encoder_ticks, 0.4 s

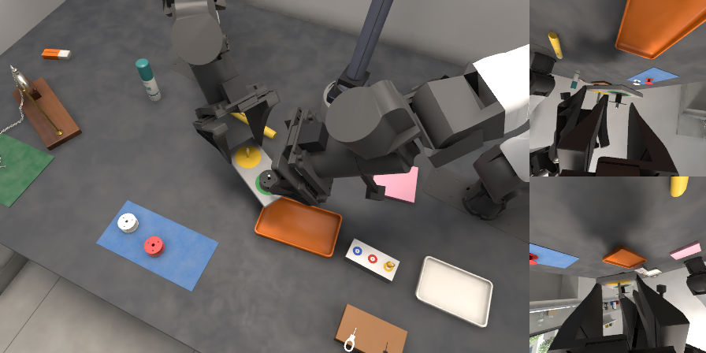R joints 42 -25 136 29 73 -19, 245 -83 903, 26 63 -73, -92 38 0, 55. L joints 46 -15 135 6 66 -13, 268 2 918, 23 -81 -53, 95 30 -4, 40. Camera 502 131 1385, -42 -28 -86, -54 84 -1
2531,1760,3595,2374,2881,1834,55,2570,1876,3586,2112,2804,1899,40

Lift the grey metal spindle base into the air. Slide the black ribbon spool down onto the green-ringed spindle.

2525,1858,3568,2352,2795,1734,45,2477,1702,3624,2259,2733,1842,49
